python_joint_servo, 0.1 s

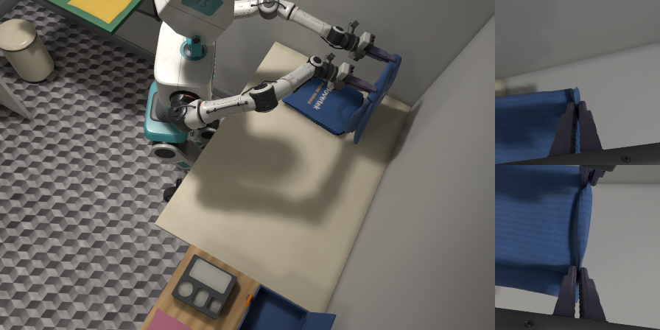R joints 117 -2 -127 64 -135 60 17, 780 -55 1148, 96 -20 -19, 17 -11 98, 6. L joints 103 10 -113 40 -126 17 148, 876 105 1147, 96 -20 -19, 17 -12 98, 7. Torso joints 317. Base. Camera 197 -974 2405, 7 40 -91, 100 3 9
right.servo_j([2.036, -0.026, -2.208, 1.112, -2.355, 1.041, 0.302])
right.gripper.move(0.006)
left.servo_j([1.800, 0.171, -1.971, 0.695, -2.202, 0.301, 2.576])
left.gripper.move(0.007)
torso.move(0.317)
base.move(0.000, 0.000, 0.000)

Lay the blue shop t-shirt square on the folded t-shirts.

right.servo_j([2.033, -0.024, -2.203, 1.147, -2.356, 1.063, 0.327])
right.gripper.move(0.007)
left.servo_j([1.795, 0.220, -1.946, 0.784, -2.309, 0.334, 2.655])
left.gripper.move(0.005)
